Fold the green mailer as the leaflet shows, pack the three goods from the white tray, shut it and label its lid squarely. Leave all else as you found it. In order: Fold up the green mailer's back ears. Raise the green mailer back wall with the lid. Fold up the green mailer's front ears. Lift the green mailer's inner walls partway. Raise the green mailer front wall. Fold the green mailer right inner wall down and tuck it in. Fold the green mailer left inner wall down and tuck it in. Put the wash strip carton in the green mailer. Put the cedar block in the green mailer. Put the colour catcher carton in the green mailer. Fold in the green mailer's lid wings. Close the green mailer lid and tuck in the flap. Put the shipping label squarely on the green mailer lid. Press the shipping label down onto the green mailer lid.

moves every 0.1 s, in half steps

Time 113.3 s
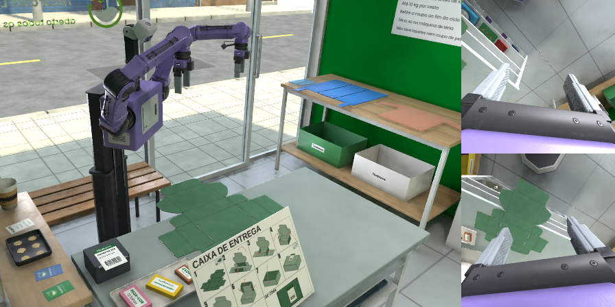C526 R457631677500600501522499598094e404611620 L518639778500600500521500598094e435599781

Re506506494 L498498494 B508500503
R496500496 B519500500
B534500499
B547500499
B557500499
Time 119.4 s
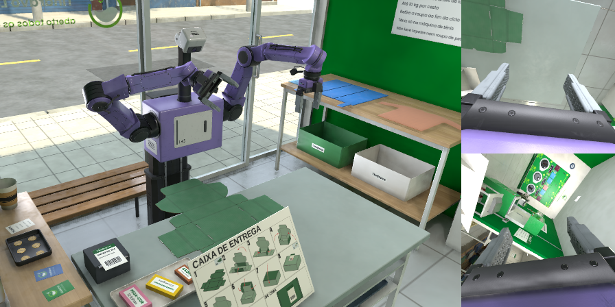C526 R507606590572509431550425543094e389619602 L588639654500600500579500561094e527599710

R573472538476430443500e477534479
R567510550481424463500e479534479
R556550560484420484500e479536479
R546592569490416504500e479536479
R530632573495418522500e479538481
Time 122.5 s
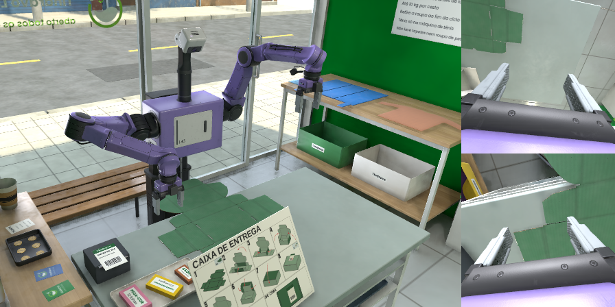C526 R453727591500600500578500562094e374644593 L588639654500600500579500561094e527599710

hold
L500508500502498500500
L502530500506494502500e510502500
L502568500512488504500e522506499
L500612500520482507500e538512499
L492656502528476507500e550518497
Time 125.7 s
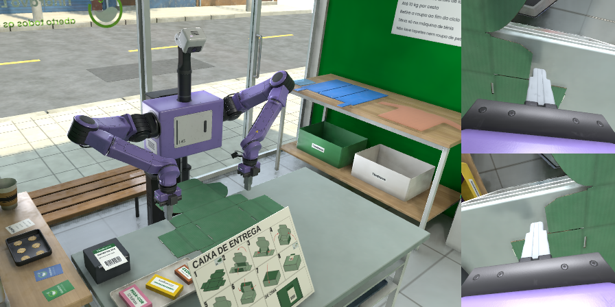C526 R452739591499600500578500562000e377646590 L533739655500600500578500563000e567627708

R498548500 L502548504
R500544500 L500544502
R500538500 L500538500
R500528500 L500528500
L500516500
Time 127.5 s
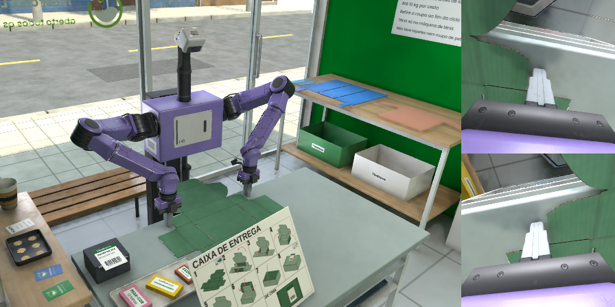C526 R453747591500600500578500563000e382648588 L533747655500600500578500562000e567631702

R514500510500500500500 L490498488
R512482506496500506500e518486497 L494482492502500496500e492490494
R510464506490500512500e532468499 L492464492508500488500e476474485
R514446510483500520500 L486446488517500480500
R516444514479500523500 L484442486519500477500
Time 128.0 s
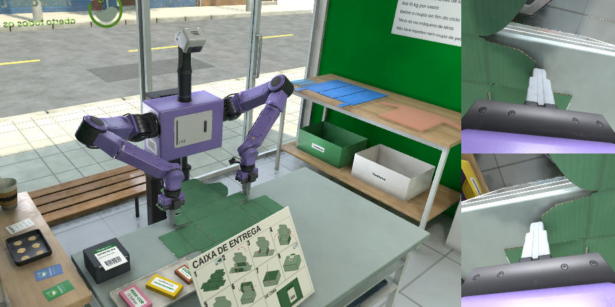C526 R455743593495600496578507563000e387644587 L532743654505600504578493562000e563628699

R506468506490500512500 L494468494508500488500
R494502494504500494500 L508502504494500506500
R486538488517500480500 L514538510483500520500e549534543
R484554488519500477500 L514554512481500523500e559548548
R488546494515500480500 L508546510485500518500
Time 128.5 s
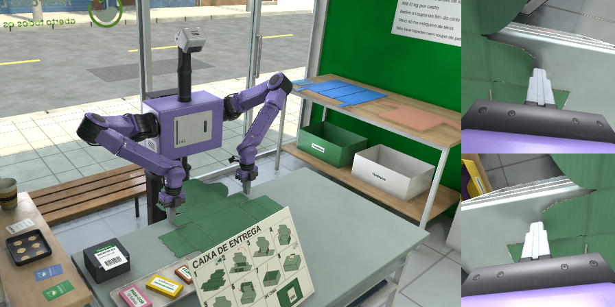C526 R454743592495600496578506563000e386644587 L532743654504600504578494563000e564628700

R494530498
R502512502 L496512498
R508504506 L492502494498500502500
R510496508 L490496492
R510490506 L492490494
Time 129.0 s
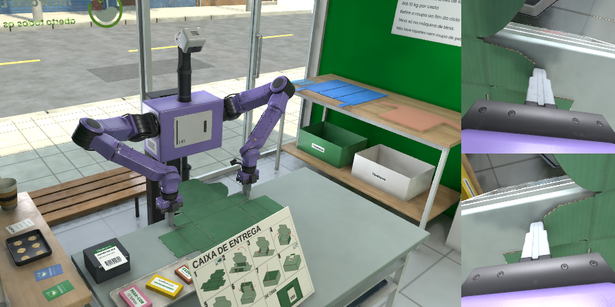C526 R454747592500600500578500563000e383647587 L532747654500600500578500563000e567631701

R508480506 L494480494
R508470508502500498500e490496506 L492470494498500502500
R514460512510500488500e458510515 L486460488490500514500
R521452519521500475500e433534524 L478452483479500525500
R531450527529500465500e421548530 L469450475471500535500
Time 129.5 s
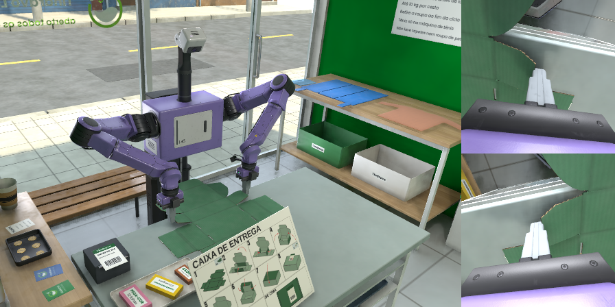C526 R455741593504600503578495562000e379648589 L531742653496600497578505562000e568630706

R543450535531500461500e433550526 L457450467467500539500
R559456550529498463500 L439454452471500537500
R576464562525498469500 L424462440475500531500e514526502
R586482567519498477500 L416480429481500523500e497516454
R590506571517500482500 L412504425485500518500e488514422
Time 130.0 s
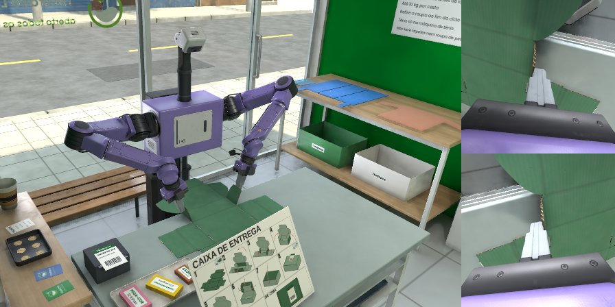C526 R466733602525595519574468560000e374652591 L520733645475595480574532559000e572634714

R582538566514500484500 L418538434488500516500
R570562558512500484500 L430562444488500516500
R547558539 L451558463
R525534523 L473534481
R502482504498500502500 L496482498502500498500
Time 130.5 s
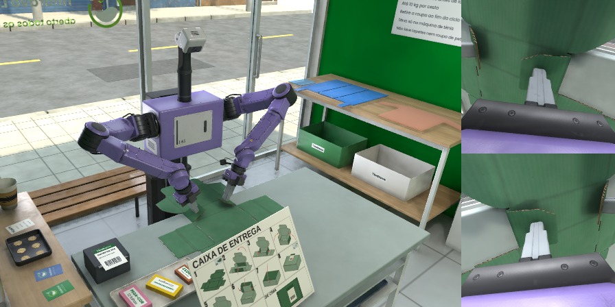C526 R478741611532591526571459557000e389650584 L508741635467591474571542557000e569638698

R488434494494500508500e477470517 L512434512506500490500e497464534
R478398485488500514500e467456527 L519398519510500484500e492446554
R476388483488500516500e463454529 L521386521512500484500
R480412487490500514500 L518412517510500488500
R488446492 L510446510
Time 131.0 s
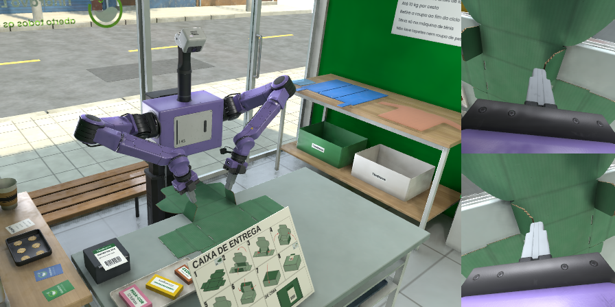C526 R475726609526594520573467559000e384643588 L511726637474594479573534559000e568631706

hold
hold
hold
hold
hold
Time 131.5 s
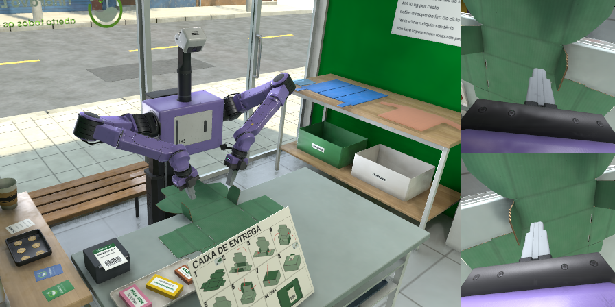C526 R475723609524595519574469560000e383642589 L511723638475595480574532559000e568629708

hold
R487470476498500502500 L512496504504500496540
R474444447496502504500 L522490511506500492540
R453442407494502506500 L530486515510500488540
R436460378494502510500e433532524 L532484517512500484523
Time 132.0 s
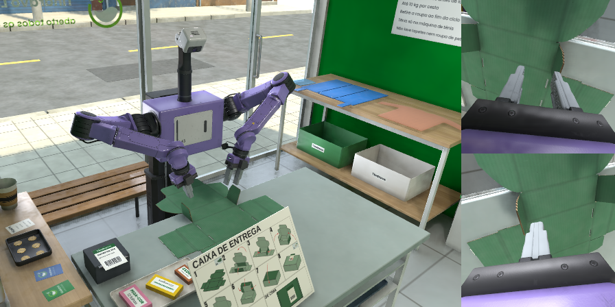C526 R472718603523596518575471560000e378642591 L514722639478596482575528560047e567628709

R422482356492502512500e439544520 L534484517515500482500
R417496343492502514500e454544515 L534486517515502482500
R415500339492502514500 L536486515515502482500
R419502347492502514500 L534486517515500482500
R437500386 L526488513510500486500
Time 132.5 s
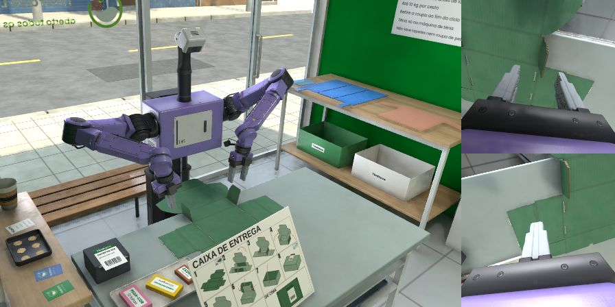C526 R457716575517598513577479560000e369650594 L520719642488599491577515561060e565624709

hold
R481500469496500504500
hold
hold
hold
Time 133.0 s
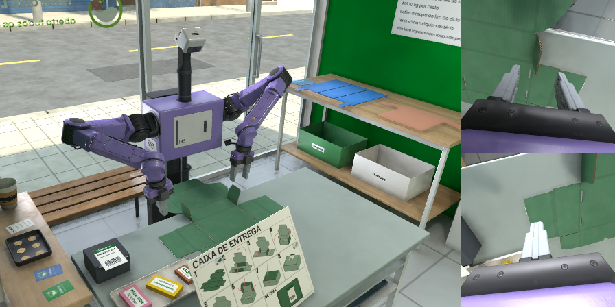C526 R452716567514598511578482560000e369650595 L522718643492599494578510562060e563623709

L496534498
L492568496e503522456
L488592494e500530438
L484590490e498532436
L482566487
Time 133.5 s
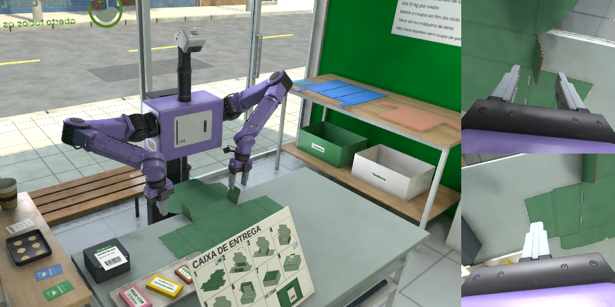C526 R452716567514599510578483560000e369650595 L520729642492600494578510562060e563626702

L480540487
L484520490
hold
hold
L498500500500500500460
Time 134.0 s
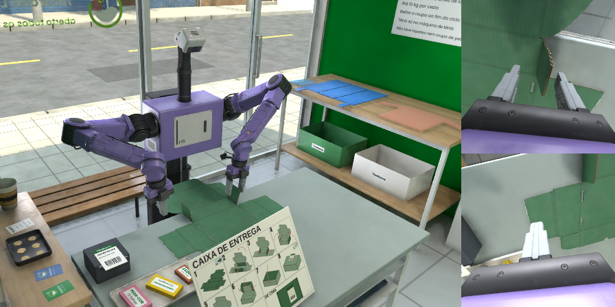C526 R452716567514599510578483560000e369650595 L518734640492600494578510562060e562628696

L500500500500500500460
L500500500500500500460
L500500500500500500473
hold
hold
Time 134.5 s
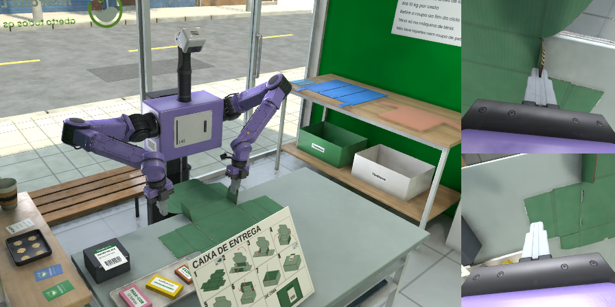C526 R452716567514599510578483560000e369650595 L518734640492600494578510562002e562628696

hold
hold
L540500499500518500500
L576500494500536500500
L603500479500554500500e557556546
L609500465500562500500e551562534
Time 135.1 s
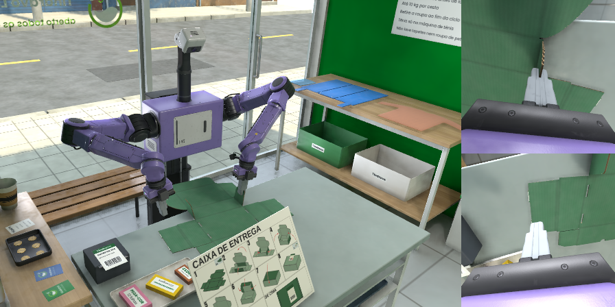C526 R452716567514598510578483560000e369650595 L528734638491599495588510547002e567631701

L604500449500568500500e538562511
L594500439500570500500e524558493
L578500436500572498500e515552480
L564500440498572498500
L550500443498572500500
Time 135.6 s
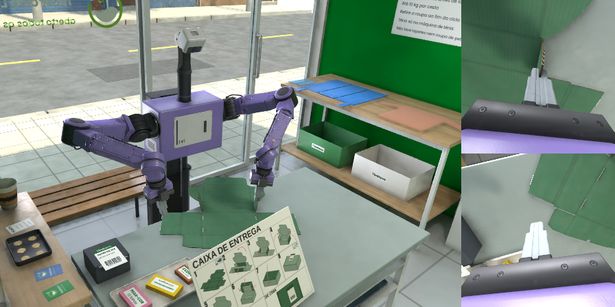C526 R452716567514598510578483560000e369650595 L543734627490599501599510503002e572643700

L542500445498572500500
L534500443500572500500
L526500441500574500500e487538452
L518500441500574500500e484538447
L510500444498572500500e482534449
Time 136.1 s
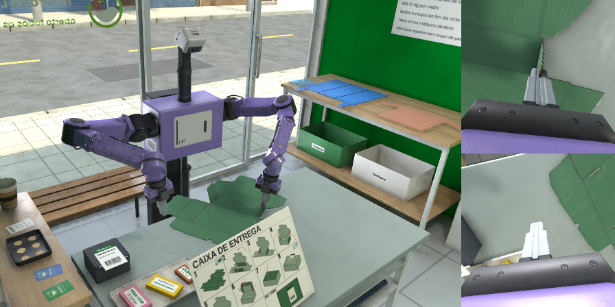C526 R452716567514599510578483560000e369650595 L549734617490599506589511456002e570650692

L508500442498572500500e478536447
L504500438498572498500e472534445
L502500436496572498500e470534445
L498500438494572496500e469528451
L494500442490570494500e475526463
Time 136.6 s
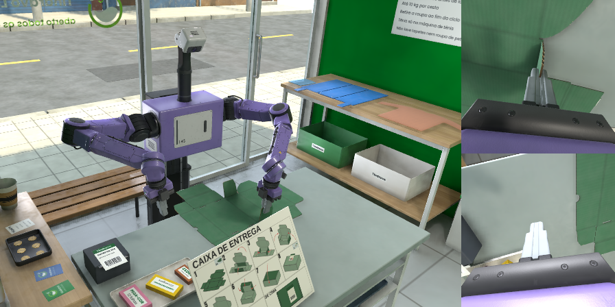C526 R452716567514599510578483560000e369650595 L550734605494600508559510420002e565656682

L490500448486570492500
L487500456482570491500
L485500462480570493500
L481500467484570496500
L477500471488572498500
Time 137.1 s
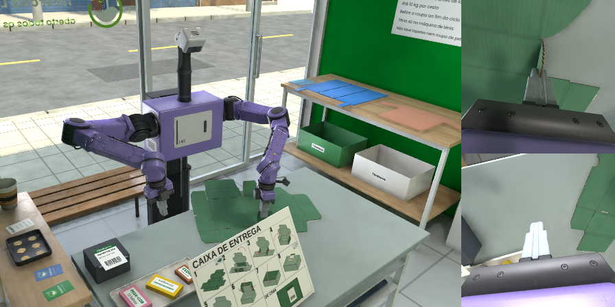C526 R452716567514599510578483560000e369650595 L547734597500600499518499402002e563659678

L475500475494572500500e492522488
L475500479496572500500e492524488
L474500485496572500500e496524492
L478500491494572502500e502522498
L490502488488570504500e512524512
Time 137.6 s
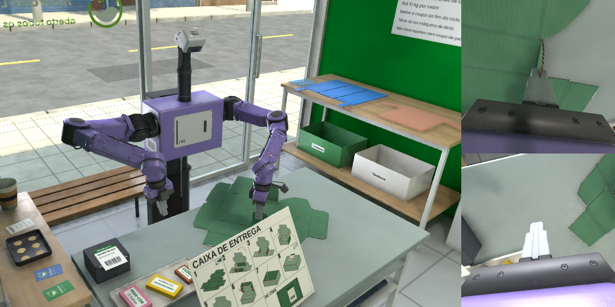C526 R452716567514598510578483560000e369650595 L542734594499600496471496405002e562663677

L503502480482570507500e516530514
L505502468476566513500e515538518
L501502458476562515500
L495502462488544508500
L493502470506526496500
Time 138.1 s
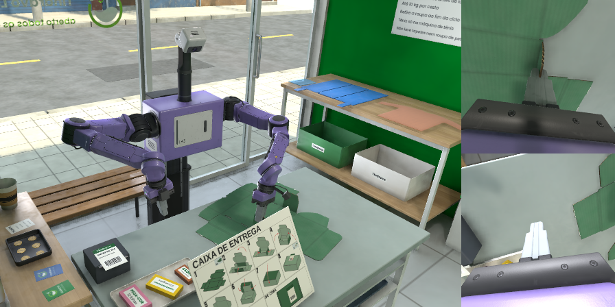C526 R452716567514599510578483560000e369650595 L542735588489598486437482424002e563669678

L489500480518512485500
L486500484525504479538
L490500488521502483500
L494500494512500488500
hold
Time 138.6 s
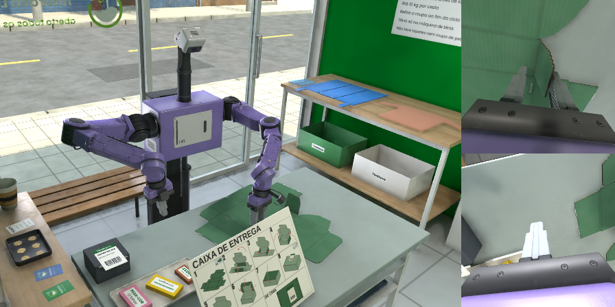C526 R452716567514598510578483560000e369650595 L540735585498600499434498425040e554668669

L500492502502500496500
L498454498504500496500
L496418500506494494500e486460490
L495408524506464494500e510444510
L498424560506430496500e541438541
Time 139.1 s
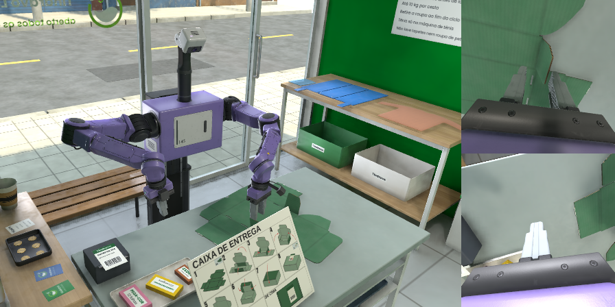C526 R452716567514598511578483560000e369650595 L540725586501600501440502420040e552663668

L505454596504394498500e566432570
L510476618502372500500e575430590
L512490630500360500500e573428602
L510494634500354500500e565430608
L508496636500352502500e555432612
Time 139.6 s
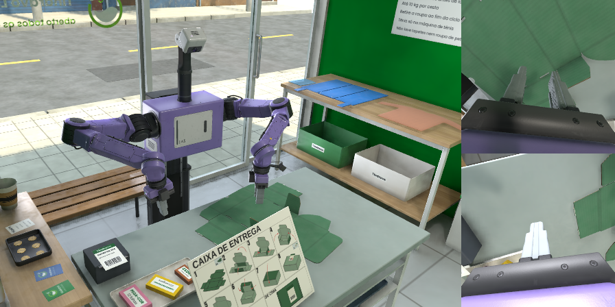C526 R452716567514598511578483560000e369650595 L542720608501600501517501401040e565650683

L508496638500350502500e545434613
L510498638500350502500e535436615
R504500508 L510498638500350502500e525438617
R517504543496500506500 L508498638500352502500e515442616
R532508583492500512500 L508496638502352500500e506446618
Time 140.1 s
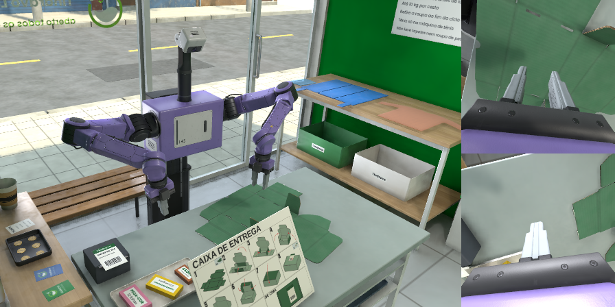C526 R453716569513599510578484560000e369650595 L544719633500600500590500457040e572638705

R542510619488500516500 L508496638502352500500e500452620
R548512637485500518500 L508498636502352500460e496460622
R550516642485500518500 L508502634500354500500e490468622
R544520631488500516500 L506506622500366500500e489478614
R531518597492500512500 L503508590500400500500
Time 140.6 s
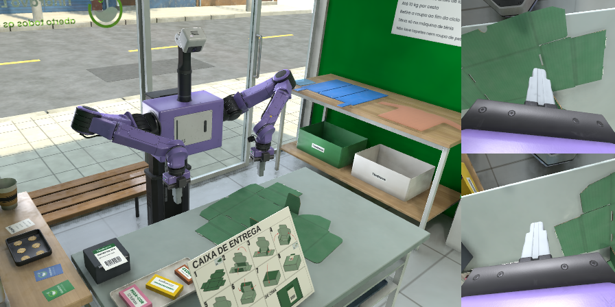C526 R462719593501600501579499561000e380638592 L546719657501600499589500545000e571630728

hold
R507506524
hold
hold
hold
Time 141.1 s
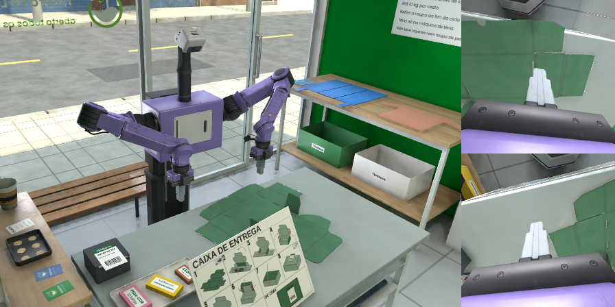C526 R464720598499600500579501561000e387633592 L546719661501600500580499561000e570630734

hold
hold
hold
hold
B500500501
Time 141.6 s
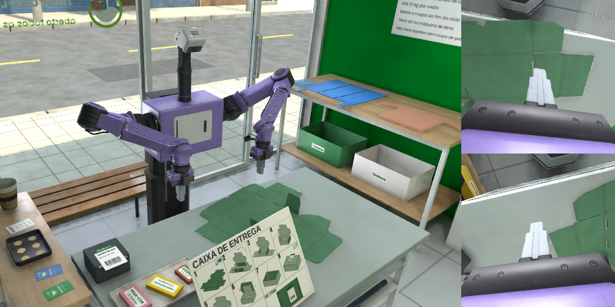C526 R464720598500600500579501561000e387633592 L546719661501600500579499561000e570629734

B500500511
B500500528
R502500502 L500500502 B500500547
L502500504 B500500557
R504500502 B500500558
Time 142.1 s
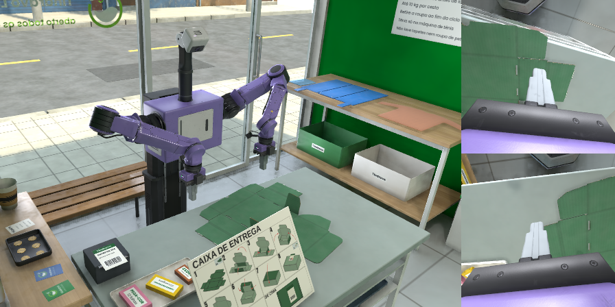C526 R477720601500600500571501571000e399633586 L551720675501600500571499571000e566629747

B500500548
B500500530
hold
R496500498 L498500496
hold
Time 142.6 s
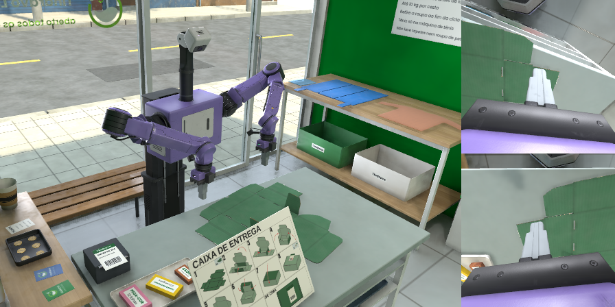C526 R485720604500600500565501576000e411633581 L552719682501600500566499576000e561630758

L500500498
hold
hold
R496550502 L498552502
R494600504e535532479 L496602502e531530461
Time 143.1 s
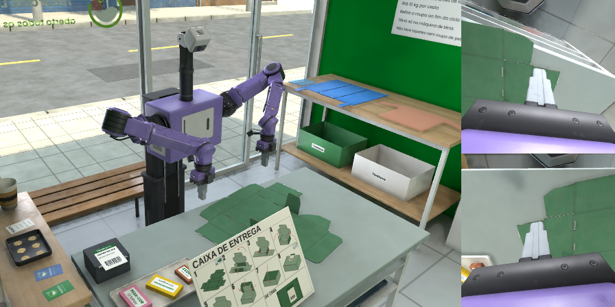C526 R484722604500600499565501576000e411633581 L552722682501600500566499575000e562630757

R492640504e553548472 L494642504500500502500e542548441
R496648504e559554470 L496650502e544556437
R498622504502500498500 L496624502e536550445
R496590504 L496592504
R496552504 L496554502
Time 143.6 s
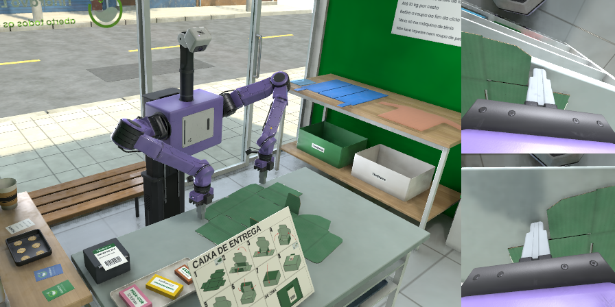C526 R484745604499600500566500575000e421642577 L552746682500600501566500576000e569638746

R498526504 L496526500
R506508508 L492508494
R512502514 L488502488
R514502516500500500500 L486502486
R510498510 L490500488
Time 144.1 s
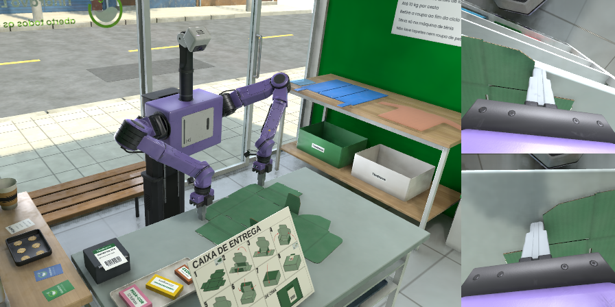C526 R485747606500600500566500575000e424642576 L550747681500600500566500575000e569639743

R508482506494500504500 L494482492504500496500
R508462508488500510500 L492464490510500490500
R512446512479500517500 L488446486521500483500
R514444516477500521500e573440538 L486444484523500479500e466442425
R506470506490500510500 L494468494510500490500
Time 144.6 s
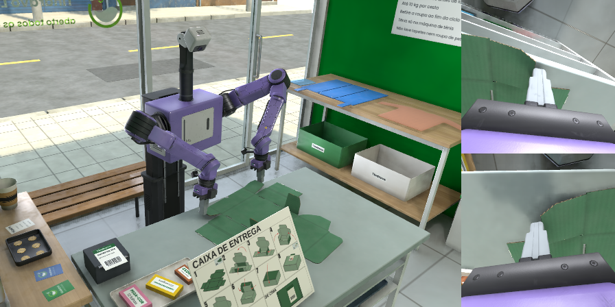C526 R486740607490599489565514575000e432635580 L549740680509599511565486575000e566632735

R494502494506500494500 L506502506494500504500
R488536486519500483500 L512536512482500515500
R486554486523500479500 L512554514477500519500
R490546492 L506546510482500515500
R496530496510500490500
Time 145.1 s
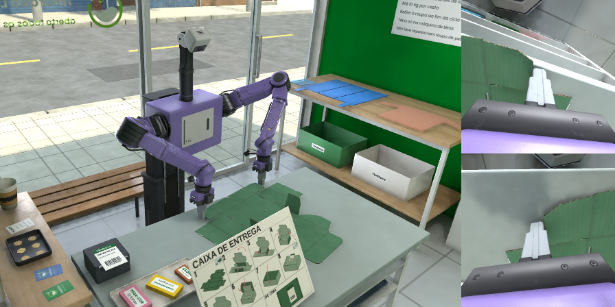C526 R484746605499600499566502575000e425640577 L551746682501600502565498576000e569637742

R502512502e490518494 L498512498
R508504508 L494504492
R508496510 L492496490
R508490508 L492490492e500500498
R506480506 L494480494
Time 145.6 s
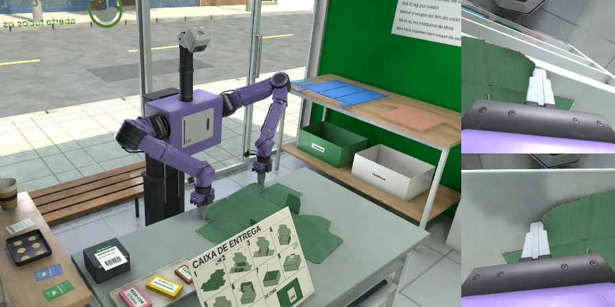C526 R485746606500600500566500575000e424642577 L550746681500600500565500576000e569638742

R508470508502500498500 L492470494498500502500
R512458514512500488500 L488460488488500512500
R517452523525500479500 L483452479475500521500
R527448531535500471500 L473448469465500529500
R535450543539500467500e416546493 L463448459461500533500
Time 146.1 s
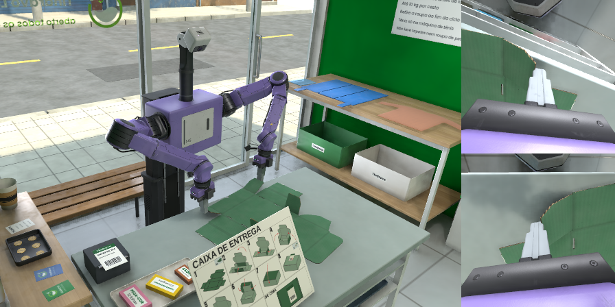C526 R487738609509599510565486575000e416642577 L548738678491599490565514575000e568639751

R550454560535500469500 L450454442463500531500
R564464574531500475500 L436464426469500527500e508520500
R574482580523500481500 L431482414477500519500e515506450
R576506584518500485500 L429504412482500515500
R570540580516500486500 L432538420484500514500
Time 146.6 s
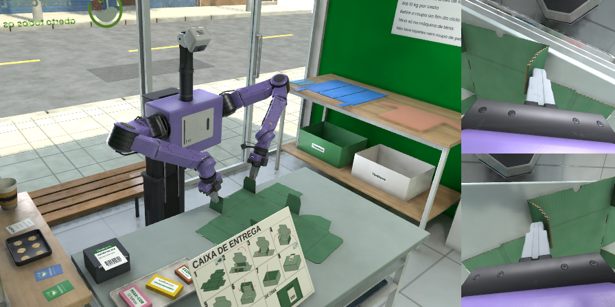C526 R499734622523594526561465571000e417645576 L536734664477594473561535571000e570642751

R558564568514500486500e590528493 L440562432486500512500
R539558547 L459558455490500510500
R521532527 L477532475
R502480504498500500500 L496480496502500498500
R488432490492500508500 L508432512508500492500
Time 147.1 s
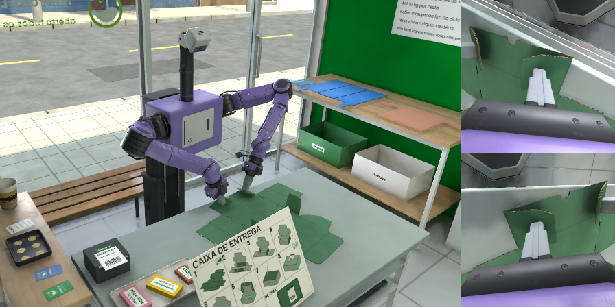C526 R505740629527591531560459569000e429647575 L530740657473591469560541569000e572644739

R481398481486500512500e461442517 L515398522512500488500e475444539
R479388479484500514500e459440521 L517388525514500486500e473442543
R482412485 L513412518512500490500
hold
hold
